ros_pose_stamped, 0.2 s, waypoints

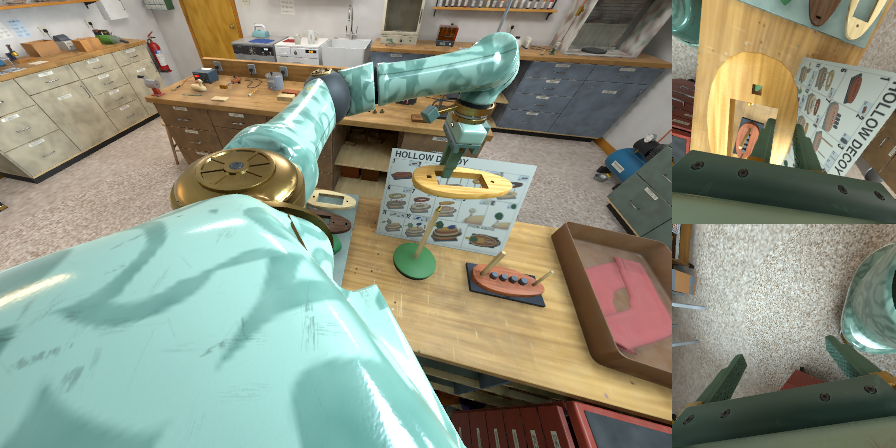R 16 -340 735, -37 -26 -89, 9 94 -31, 110. L 474 410 1165, 0 0 -100, 47 88 0, 25. Base. Head 69 48. Camera 61 74 1483, 24 62 -75, 93 -36 0
right_pose: {position: {x: 0.0158, y: -0.3401, z: 0.7346}, orientation: {x: -0.075, y: -0.970, z: 0.148, w: 0.180}}
right_gripper: {position: 0.1100}
left_pose: {position: {x: 0.4739, y: 0.4099, z: 1.1653}, orientation: {x: -0.243, y: -0.970, z: -0.001, w: 0.002}}
left_gripper: {position: 0.0247}
base: {forward: 0.0000, left: 0.0000, turn_left: 0.000}
head: {pan: 1.207, tilt: 0.845}

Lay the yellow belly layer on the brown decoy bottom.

right_pose: {position: {x: 0.0156, y: -0.3403, z: 0.7349}, orientation: {x: -0.076, y: -0.970, z: 0.146, w: 0.177}}
left_pose: {position: {x: 0.4733, y: 0.4100, z: 1.1662}, orientation: {x: -0.241, y: -0.971, z: 0.000, w: 0.001}}
left_gripper: {position: 0.0009}
base: {forward: 0.0603, left: -0.0445, turn_left: -0.054}
head: {pan: 1.196, tilt: 0.847}
